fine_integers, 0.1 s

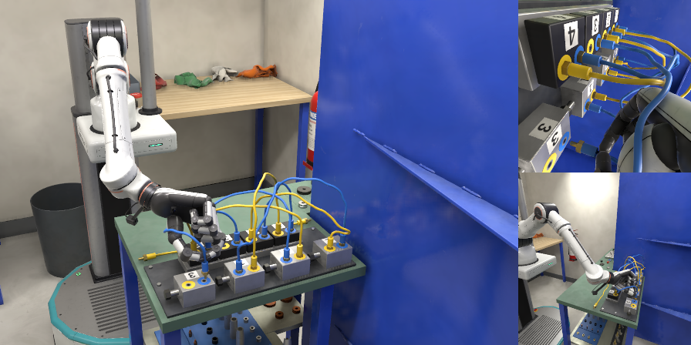R 886 34 120, 88 0 -47, 0 100 0, 0, tips 25 54 155, 27 73 157, 9 64 89, -15 62 79, -32 60 71. Base. Camera 1834 -303 787, -82 40 -41, 43 90 2
88583,3378,11989,-34,20559,-38,0,2488,5388,15534,2650,7325,15744,930,6370,8864,-1451,6182,7870,-3151,5954,7137,0,0,0

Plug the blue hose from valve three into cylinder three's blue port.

88211,3156,11470,-31,20557,-36,0,2625,6802,14832,2960,6007,14915,925,6374,8887,-1471,6208,7839,-3085,5955,7140,5,-7,2
